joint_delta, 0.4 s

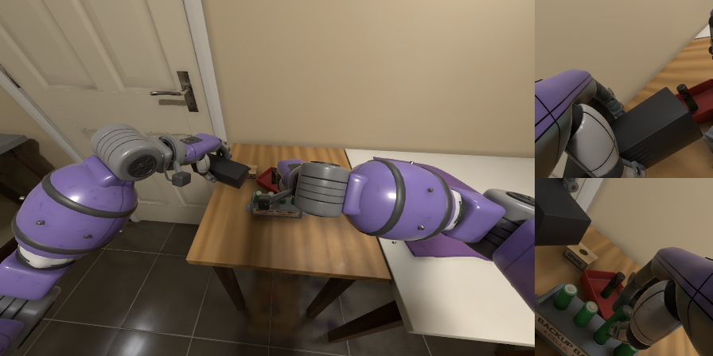R joints 93 39 -75 130 22 -90 76, 504 -58 95, 23 2 -97, 97 8 23, 10, tips 15 34 124, 23 59 126, 6 59 125, -10 43 56. L joints 65 38 -28 122 41 -71 19, 553 111 138, 29 -16 -94, -83 46 -33, 51, tips 15 -12 124, 21 -78 126, 4 -78 125, -13 -79 121. Torso joints 368. Camera 187 -3 451, 72 -2 -70, -3 -100 0

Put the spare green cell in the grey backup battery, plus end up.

R487501493495483510503490t502521492i498489496m500492496r500500500 L500500500500500500500485t499467492i500516498m500510497r501504500
